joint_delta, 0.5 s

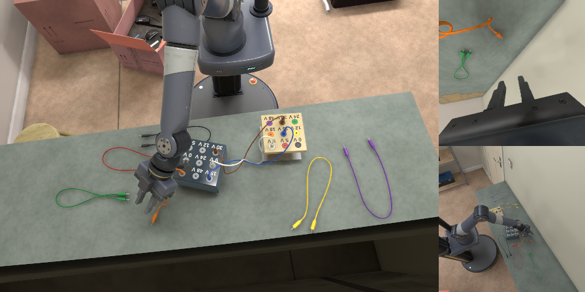R joints 19 50 79 105 -21 96, 654 -281 179, 52 -54 -66, 75 66 5, 29. Torso joints 545. Base. Camera 811 -22 968, -36 -4 -93, 9 99 -8

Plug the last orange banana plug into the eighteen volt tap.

R564519533249670575500 B500500500
